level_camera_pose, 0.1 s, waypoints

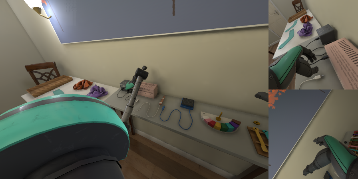R 317 147 158, -7 -16 98, 100 -4 6, 96, tips 15 -12 123, 21 106 124, 4 106 125, -13 107 122, -28 104 102. L -52 407 596, 10 98 19, 90 0 -43, 21, tips 15 -28 125, 23 -65 125, 6 -65 126, -10 -40 66, -21 -39 60. Base. Head 56 28. Camera 1301, -6 54 84, 99 12 0
R579537290493484598600496506096t500500500i500500500m500500500r500500500l500500500 L487602399510598519590500457021t500500500i500500500m500500500r500500500l500500500 B500500500 E500500

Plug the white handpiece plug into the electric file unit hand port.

R579537289 L487602388521591537588500452021i500500501 E499500
